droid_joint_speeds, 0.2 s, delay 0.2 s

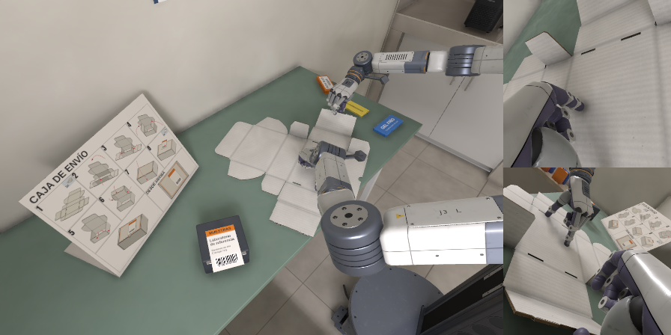R joints 43 46 -52 52 130 -74 -103, 562 -309 55, 8 41 -91, 14 90 42, 29, tips 15 17 107, 16 77 108, 6 44 74, -10 40 66, -21 39 59. L joints 64 23 -99 85 50 -33 25, 532 -29 12, 2 -2 -100, -58 81 -3, 75, tips 15 17 121, 15 -103 124, 6 -44 74, -10 -40 66, -21 -39 60. Torso joints 813. Base. Camera 376 632 764, 34 -57 -75, -86 -52 0

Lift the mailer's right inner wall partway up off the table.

[0.10, 0.07, -0.09, 0.03, -0.02, -0.05, 0.06, 0.72, 0.000, 0.000, 0.000, 0.000, 0.000, 0.000, 0.000, 0.000, 0.000, 0.000, 0.000, 0.000, 0.000, 0.000, 0.000, 0.00, -0.01, 0.00, 0.00, -0.01, -0.01, 0.01, 0.38, 0.000, 0.000, 0.000, 0.000, 0.000, 0.000, 0.000, 0.000, 0.000, 0.000, 0.000, 0.000, 0.000, 0.000, 0.000, -0.001, 0.000, 0.000, 0.00]
